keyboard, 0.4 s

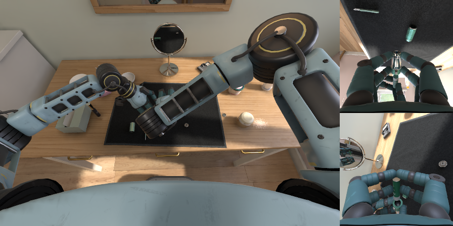R 15 471 325, 28 61 74, 31 67 -67, 0, tips 19 -7 108, 19 7 108, -19 13 109, -19 -13 109. L -67 496 310, 52 85 5, -11 1 99, 14, tips 19 15 130, 19 -15 130, -19 -17 130, -19 16 130. Base. Head 0 60. Camera 618, 0 87 49, 100 0 0

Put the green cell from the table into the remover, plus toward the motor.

R> a2 f1 L> x14
